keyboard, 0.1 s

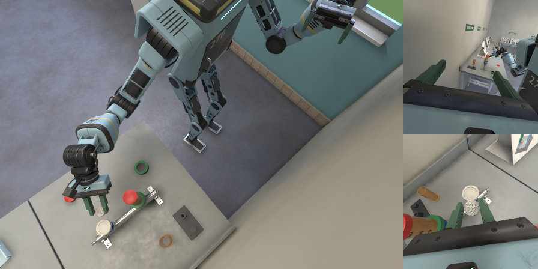R -339 778 56, 11 69 -71, -99 1 -14, 35. L 404 509 588, -55 7 -84, -83 9 55, 110. Base. Camera 941, 1 92 40, 100 -1 0

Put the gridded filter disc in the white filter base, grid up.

R> d2 s10 x2
